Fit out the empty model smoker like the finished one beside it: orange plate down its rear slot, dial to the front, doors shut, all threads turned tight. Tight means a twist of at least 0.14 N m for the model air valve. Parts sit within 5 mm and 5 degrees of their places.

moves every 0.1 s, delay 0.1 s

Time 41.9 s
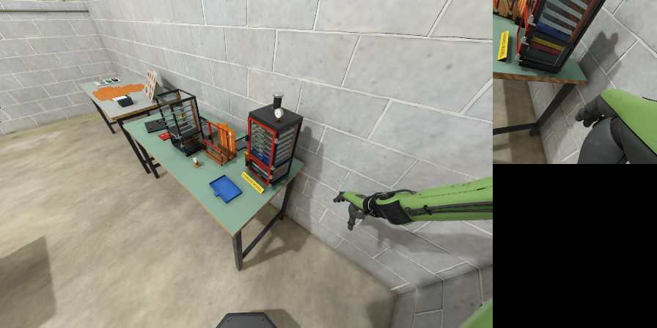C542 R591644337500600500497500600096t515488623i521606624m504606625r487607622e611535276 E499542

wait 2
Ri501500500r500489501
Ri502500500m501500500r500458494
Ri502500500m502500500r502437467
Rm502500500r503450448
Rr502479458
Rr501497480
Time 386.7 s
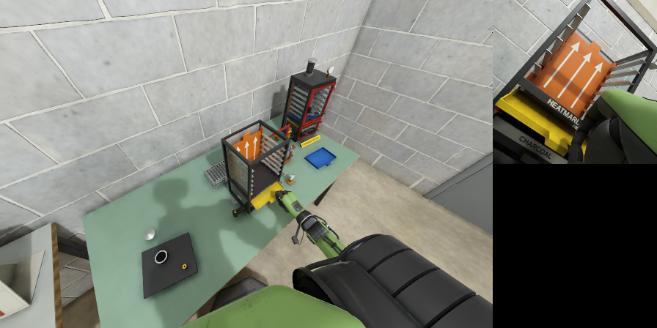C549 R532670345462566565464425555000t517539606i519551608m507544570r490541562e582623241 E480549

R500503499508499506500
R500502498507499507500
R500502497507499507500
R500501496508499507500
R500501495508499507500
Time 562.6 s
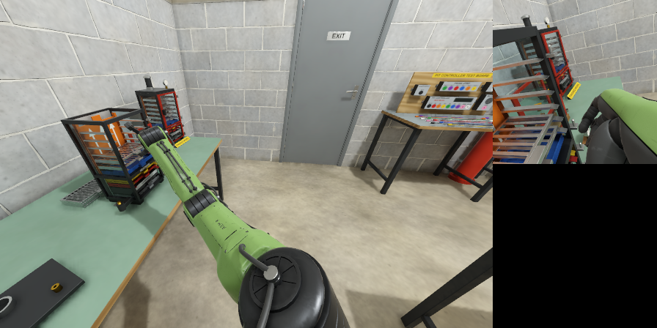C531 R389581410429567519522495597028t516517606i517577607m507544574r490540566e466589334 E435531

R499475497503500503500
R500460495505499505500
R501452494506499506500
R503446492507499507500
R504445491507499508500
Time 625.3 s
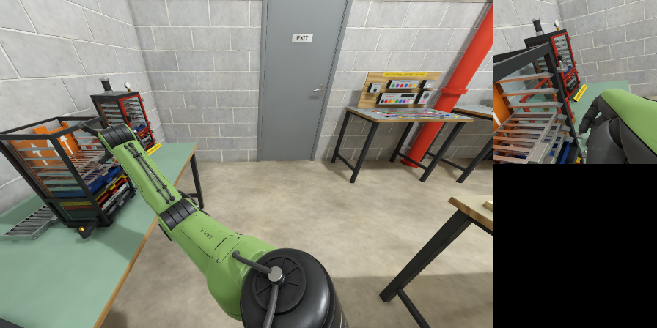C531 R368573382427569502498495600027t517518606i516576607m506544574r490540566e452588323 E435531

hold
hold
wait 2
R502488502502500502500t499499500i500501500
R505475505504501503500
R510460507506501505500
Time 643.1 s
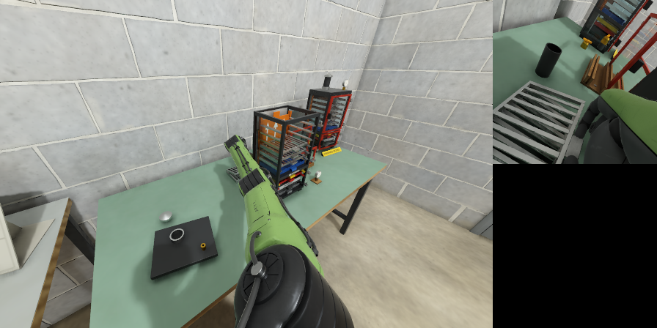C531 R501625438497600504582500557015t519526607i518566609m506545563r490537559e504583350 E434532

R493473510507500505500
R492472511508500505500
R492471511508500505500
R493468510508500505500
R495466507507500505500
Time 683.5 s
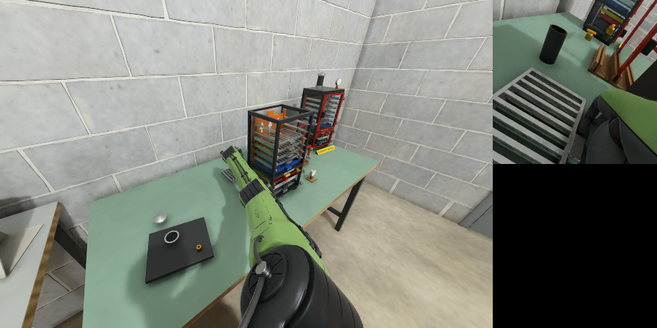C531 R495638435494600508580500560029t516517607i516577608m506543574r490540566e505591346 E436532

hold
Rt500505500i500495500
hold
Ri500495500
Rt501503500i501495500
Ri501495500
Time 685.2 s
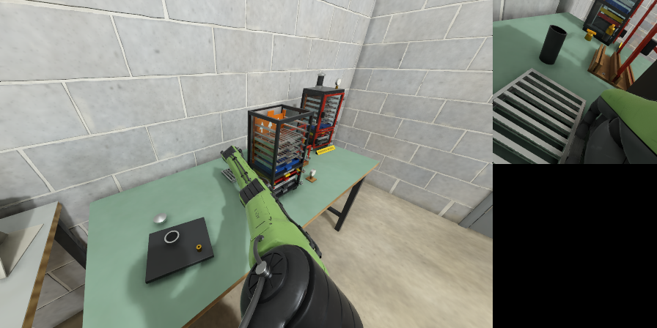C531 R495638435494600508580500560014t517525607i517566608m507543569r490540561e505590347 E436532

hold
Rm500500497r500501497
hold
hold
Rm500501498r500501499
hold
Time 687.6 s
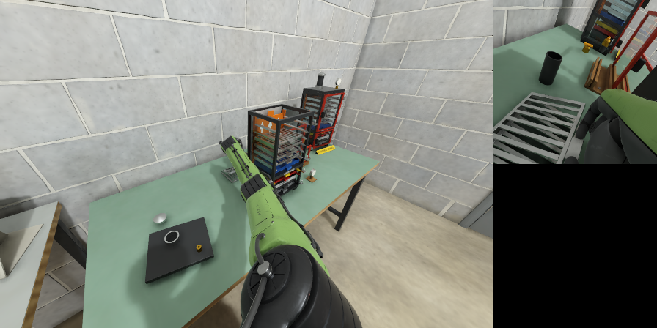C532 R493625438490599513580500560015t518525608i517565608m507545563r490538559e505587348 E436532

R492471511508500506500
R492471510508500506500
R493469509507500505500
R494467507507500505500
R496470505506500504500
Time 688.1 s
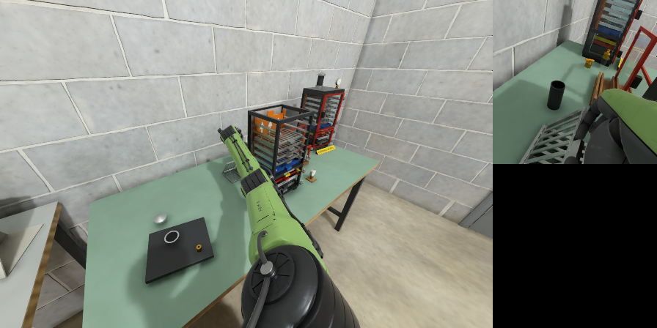C532 R489610444481595525580500560015t518525608i517565608m507545563r490538559e506583349 E436532

R498476503504500503500
R499486501
hold
hold
hold
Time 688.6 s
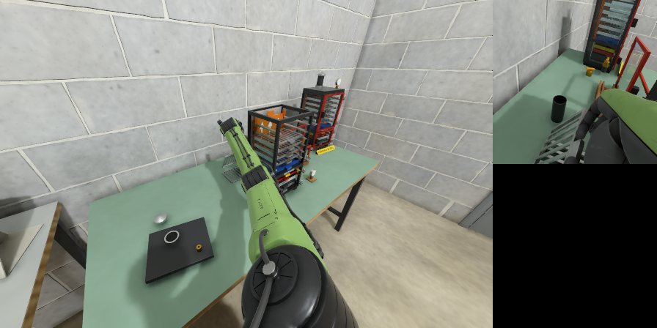C531 R488602445478593530580500560015t518525608i517565608m507545563r490538559e506580350 E436532

hold
E502498
E518482
E546455
E574428
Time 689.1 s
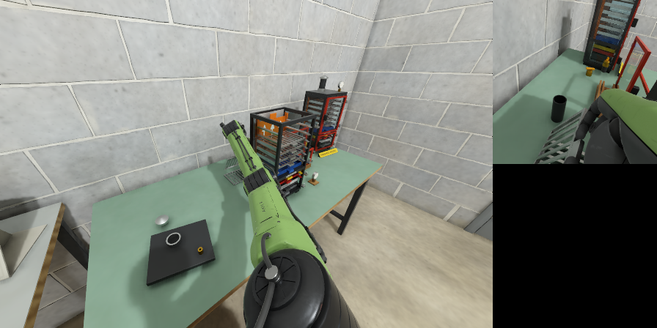C530 R494603445479593530582500557015t518525608i517565608m507545563r490538559e510581349 E438530

E586416
E575427
hold
hold
hold
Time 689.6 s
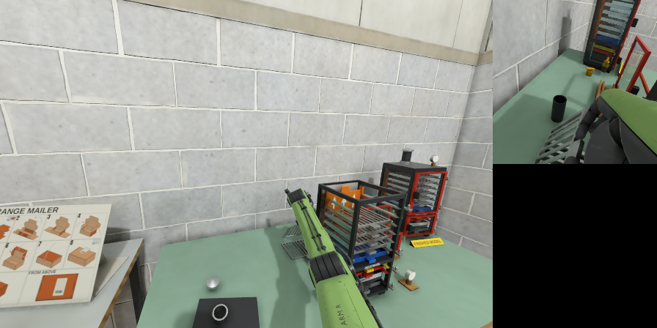C510 R570611432491593536597500526015t518525608i517565608m507545563r490538559e551589337 E458510

hold
hold
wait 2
R489493502499497502500
R477487503497493504500
R464478504496489506500
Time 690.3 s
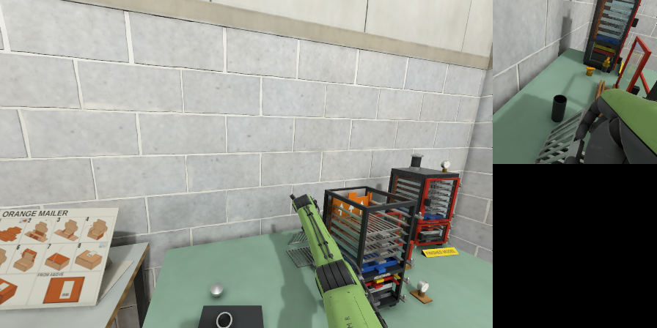C509 R571610431490593535597501526015t518525608i517565608m507545563r490538559e552589337 E459510

R458471504495486507500
R455466503496484507500
R456463501497483506500
R457460500498482505500
R459458498498482505500
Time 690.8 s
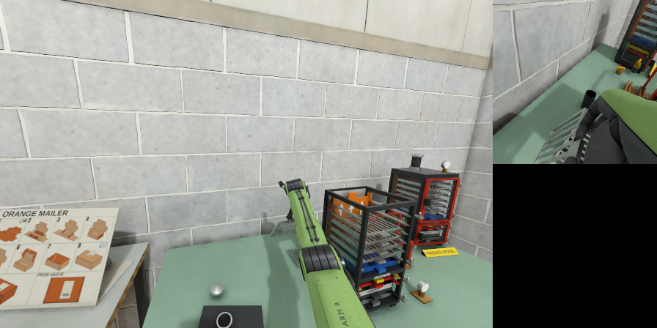C509 R550596432473593523587514547015t518525608i518565608m507545563r490538559e542579341 E459510

R461456496499482505500
R464455494500483504500
R466453492501483504500
R468452490501482503500
R470451487502482502500
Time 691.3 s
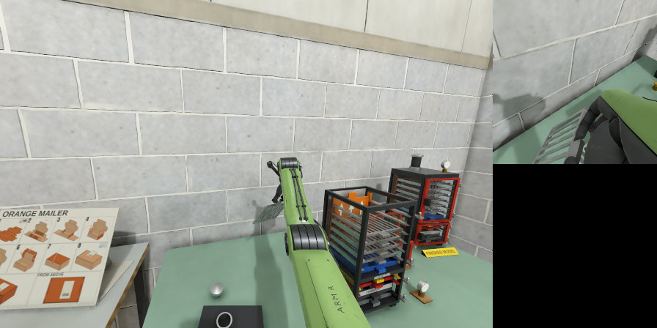C509 R531574429460591511567520572015t518525608i518565608m507545563r490538559e532565343 E459510

R472450485503482502500
R474450484504483502500
R476449482504483501500
R478449479505483500500
R481449477506483500500
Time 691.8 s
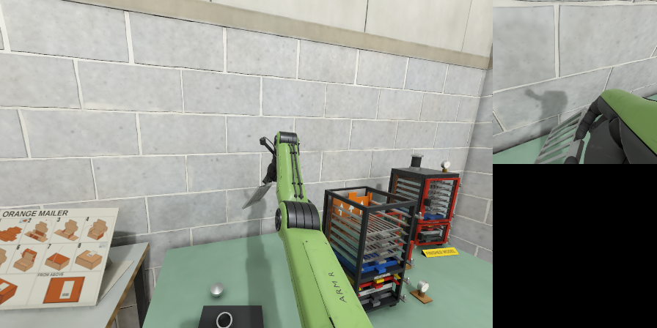C509 R516549421455590503541518590015t518525608i518565608m507545563r490538559e526549341 E459510

R483449476506483500500
R485449474506483499500
R487450472507483499500
R489453472507485499500
R493463476506488499500
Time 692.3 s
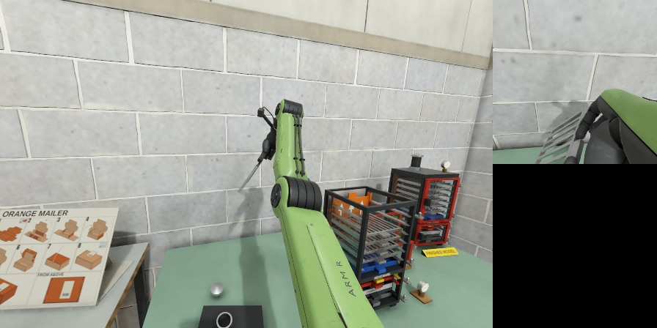C509 R508524409457590499512507599015t518525608i518565608m507545563r490538559e523533336 E459510

R496473483505491499500
R498486491
hold
hold
hold
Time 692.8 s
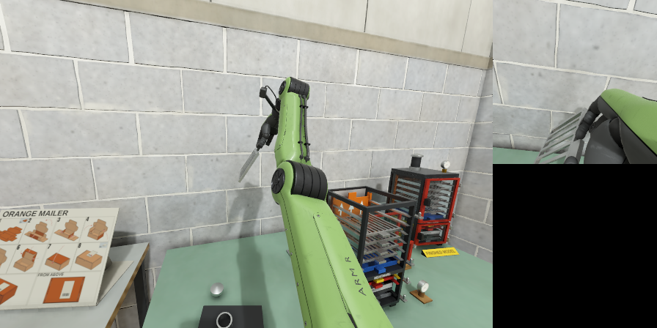C509 R506512401458591500499500600015t518525608i518565608m507545563r490538559e523526332 E459510

hold
hold
B500500499
B500500493
B500500485
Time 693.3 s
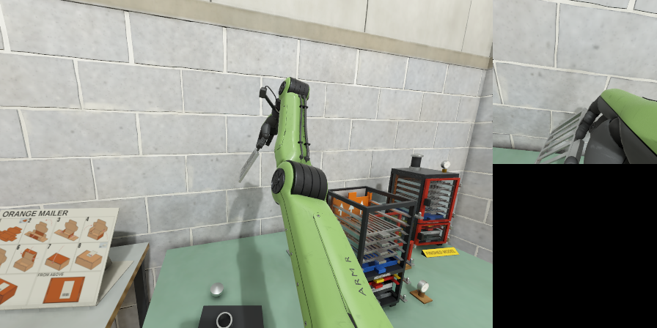C509 R506512401458591500499500600015t518525608i518565608m507545563r490538559e523526332 E459510

B500500475
R502499499 B500500467
B500500459
B500500452
R501499499 B500500445
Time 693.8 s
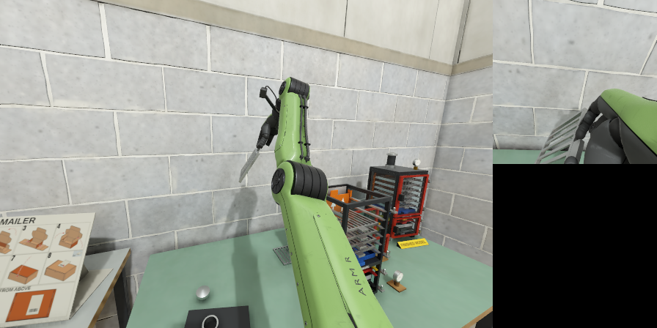C509 R506512401458591500499500600015t518525608i518565608m507545563r490538559e523526332 E459510

B500500439
B500500433
R501499500 B500500428
B500500423
R501500499 B500500419
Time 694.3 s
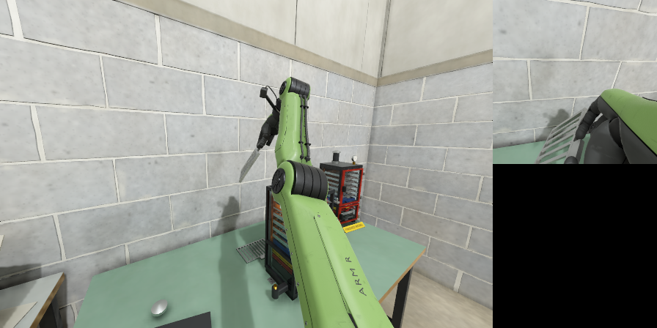C509 R507512401458591500499500600015t518525608i518565608m507545563r490538559e523526332 E459510

B500500415
B500500413
R501499499 B500500412
B500500411
B500500411
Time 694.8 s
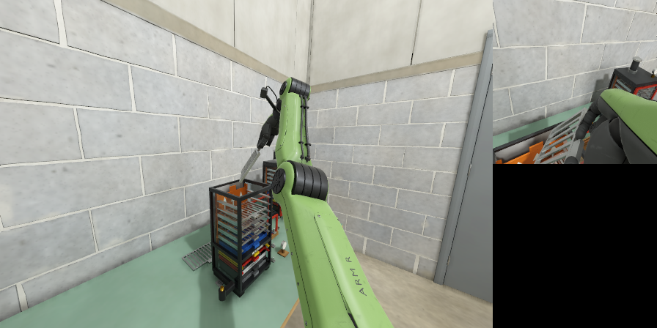C509 R507512401458591500499500600015t518525608i518565608m507545563r490538559e523526332 E459510

B500500412
R499499499 B500500414
B500500416
B500500420
B500500424
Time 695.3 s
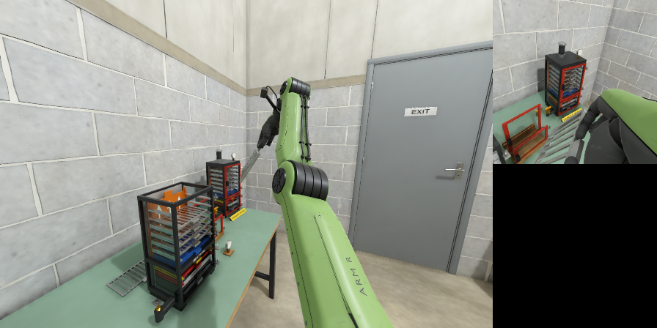C509 R507512401458591500499500600015t518525608i518565608m507545563r490538559e523526332 E459510

B500500429
B500500434
B500500440
R498499499 B500500447
B500500455
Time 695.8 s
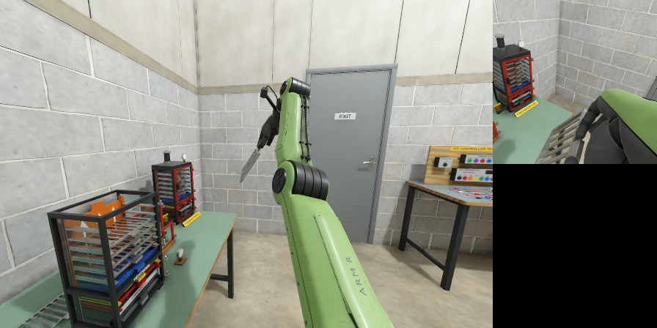C509 R507512401458591500499500600015t518525608i518565608m507545563r490538559e523526332 E459510

B500500462
B500500470
R499500500 B500500478
B500500487
R497500500
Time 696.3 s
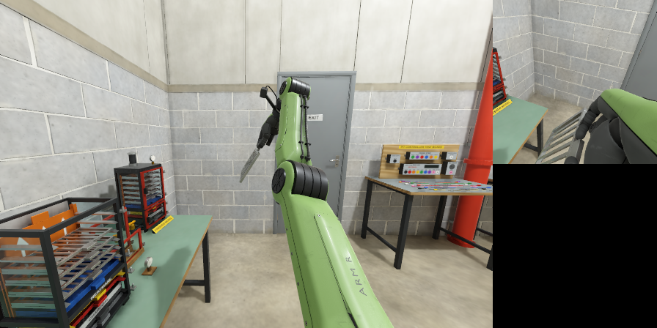C509 R506512401458591500499500600015t518525608i518565608m507545563r490538559e523525332 E459510

hold
hold
R500499499
hold
hold
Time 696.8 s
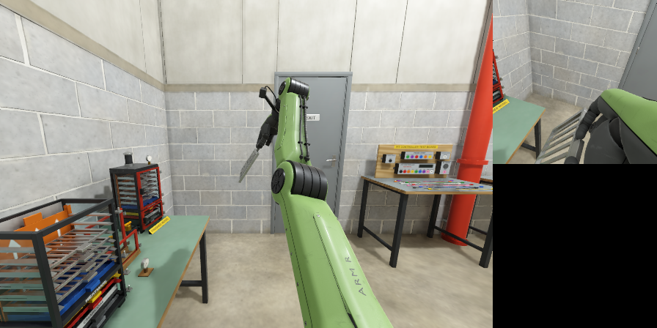C509 R506512401458591500499500600015t518525608i518565608m507545563r490538559e523526332 E459510

hold
B496500500
B485500499
B469500499
B454500498
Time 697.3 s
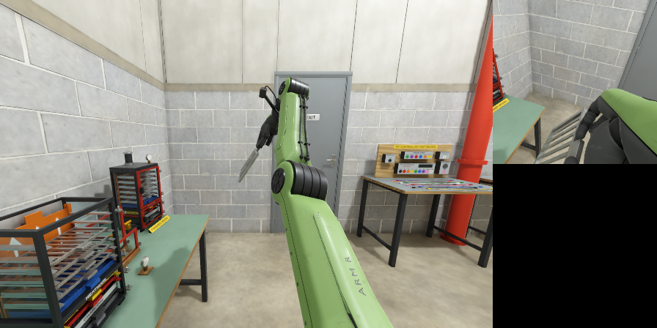C509 R506513401458591499499500600015t518525608i518565608m507545563r490538559e523525332 E459510

B444500498
B439500497
B438500497
B442500498
B451500498
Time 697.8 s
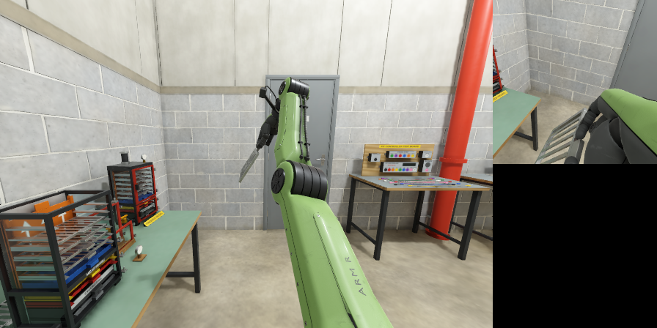C509 R506512401458591500499500600015t518525608i518565608m507545563r490538559e521526334 E459510

B463500499
B478500499
B492500502
B500500512
B502500527
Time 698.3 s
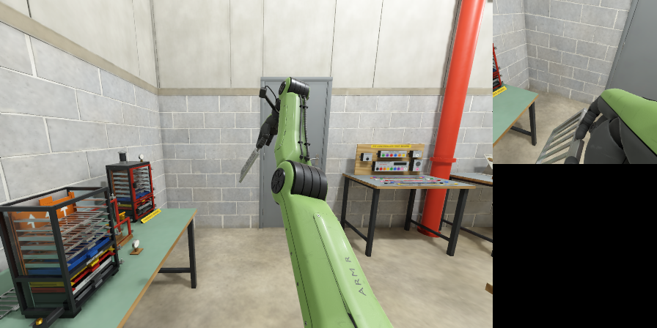C509 R506512401458591500499500600015t518525608i518565608m507545563r490538559e523526332 E459510

R497500500 B501500543
B500500555
R497499499 B500500566
B500500573
B500500577
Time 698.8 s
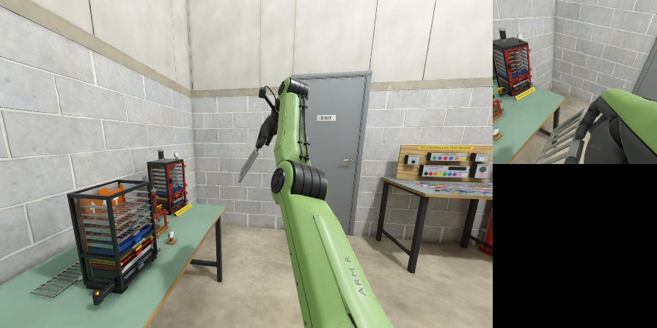C509 R505512401458591500499500600015t518525608i518565608m507545563r490538559e525525331 E459510

R499499499 B500500578
B500500576
B500500571
B500500563
B500500551
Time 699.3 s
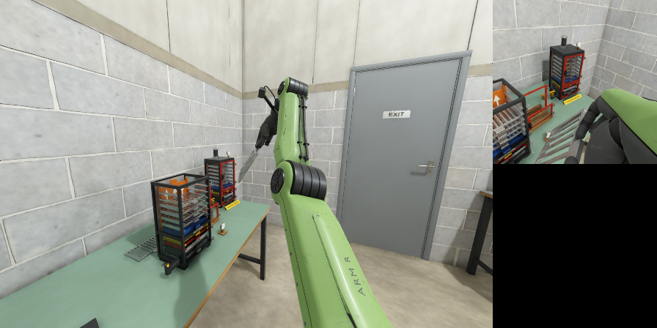C509 R505512401458591500499500600015t518525608i518565608m507545563r490538559e525526331 E459510

R501499499 B500500538
R502499499 B500500523
R503499499
R503499500
hold
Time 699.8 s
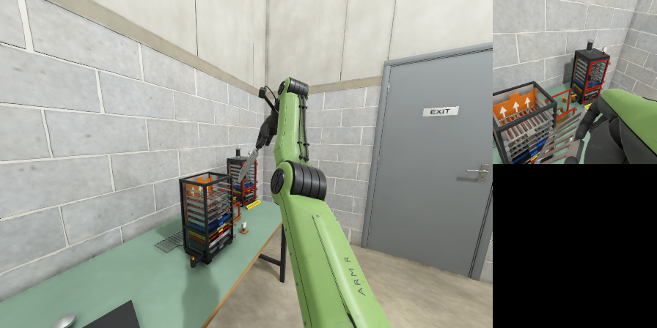C509 R506512401458591500499500600015t518525608i518565608m507545563r490538559e523526332 E459510

hold
hold
R496505506500504501500
R493513513500508502500
R488523521499512503500
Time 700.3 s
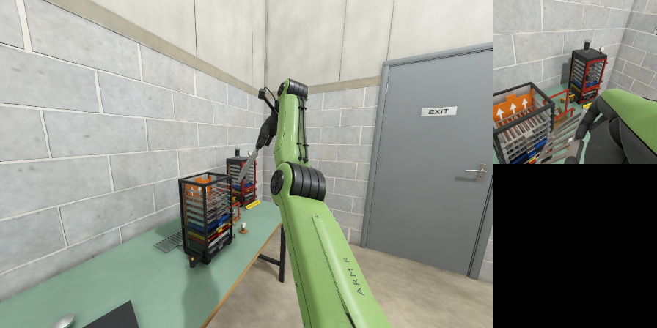C509 R505513403457590501503500600015t518525608i518565608m507545563r490538559e522526333 E459510

R485529525500515503500
R483534526501517504500
R483537526501517505500
R483538524502517505500
R485537521503515505500
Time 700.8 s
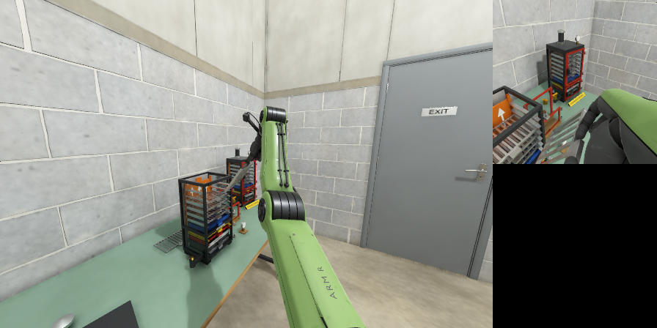C509 R497530416453587514529501596015t518525608i518565608m507545563r490538559e516543339 E459510

R488530515503512505500
R491521509502508504500
R495510504501504502500
R498504501
hold
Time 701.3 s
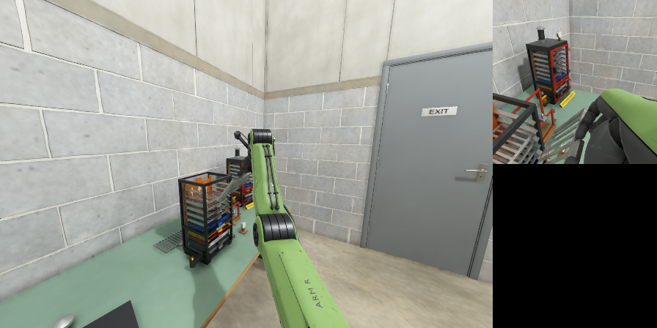C509 R492542422451584524544500590015t518525608i518565608m507545563r490538559e513559342 E459510

hold
hold
R494500504501500502500
R487502508501501503500
R482504510502501504500
R483504511502501504500
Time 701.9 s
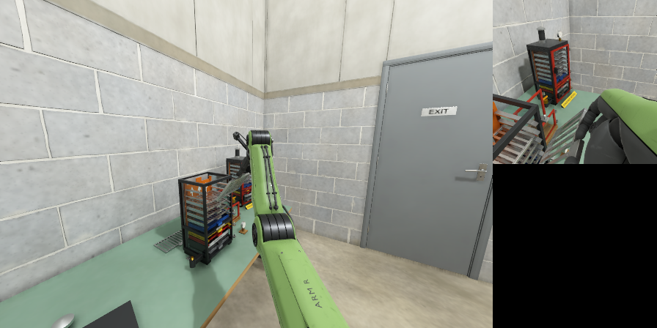C509 R490542424450583525545500590015t518525608i518565608m507545563r490538559e512559342 E459510

R484504510502500504500
R485502509501500504500
R487501507501500503500
R491500505502500503500
R495499504
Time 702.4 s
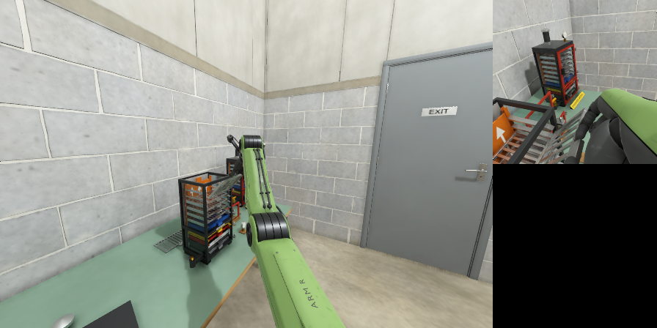C509 R482544429445579527545501589015t518525608i518565608m507545563r490538559e509558341 E459510

R498499503
R499499502500500501500
R498499501501501501500
R497499500501501502500
R497500500501501502500
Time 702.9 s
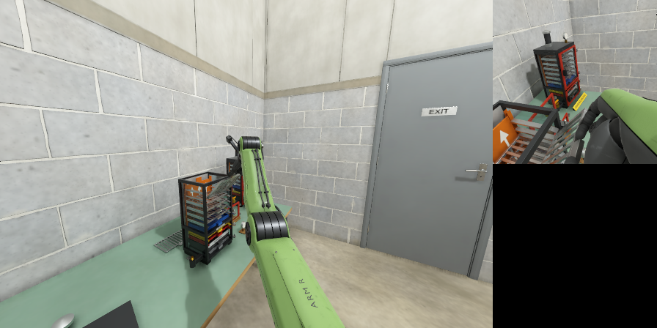C509 R480544431443577529546501589015t518525608i518565608m507545563r490538559e508557341 E459510

R497500500501501502500
R496500500501502502500
R496500500501501502500
R496500501501501502500
R496500500501501502500
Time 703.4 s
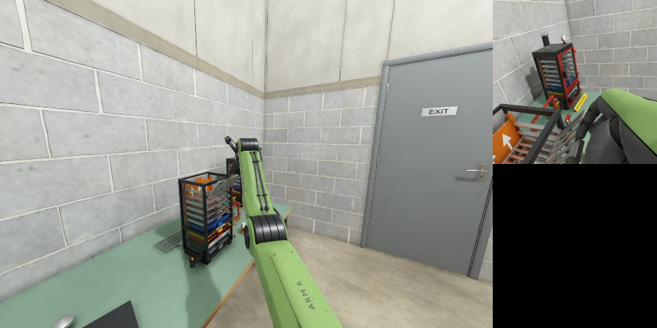C509 R479545431442575531548501588015t518525608i518565608m507545563r490538559e508560341 E459510

R496501500501502502500
R497503499
R499504499
R503506498500500498500
R507508496499500497500
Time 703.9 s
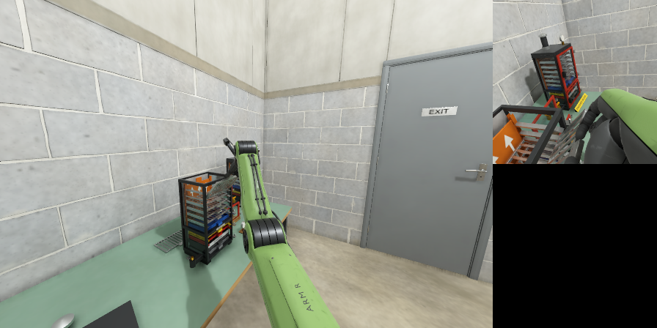C509 R477546431441574533550501587015t518525608i518565608m507545563r490538559e507562341 E459510

R510513494497500495500
R511516493496500494500
R509519494496500494500
R507518495497500495500
R504512497498500497500
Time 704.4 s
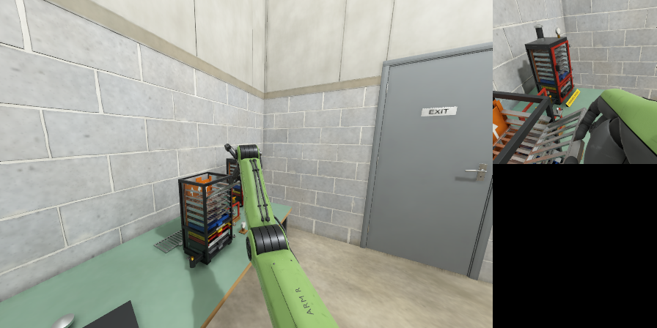C509 R482553428447579530550501587015t518525608i518565608m507545563r490538559e509568342 E459510

R502505499
hold
hold
hold
R501508500499499498500
R500516500498499496500
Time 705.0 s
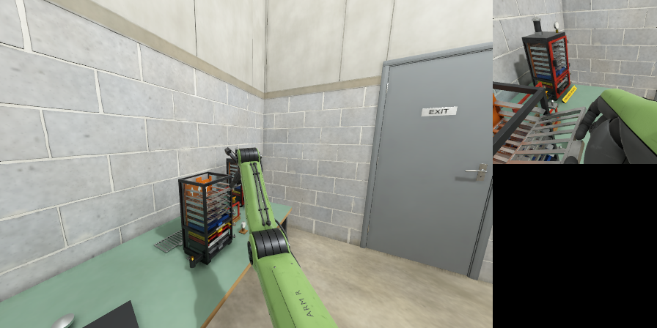C509 R483556428449581528550501587015t518525608i518565608m507545563r490538559e510570342 E459510

R497521502
R492521505
R488519508
R487513508501499502500
R488507506502500502500
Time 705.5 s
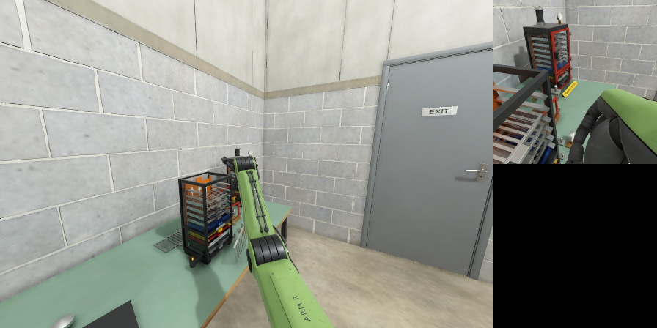C509 R480566429452583526549501587000t519539602i520552601m507544563r490538559e509575341 E459510

R493503503
hold
R500499500
hold
hold
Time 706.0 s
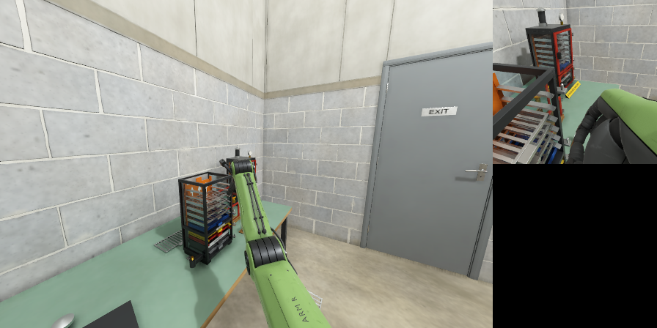C509 R478567431450582528549500587000t519540601i520552601m507544563r490538559e508575341 E459510

hold
hold
hold
hold
hold
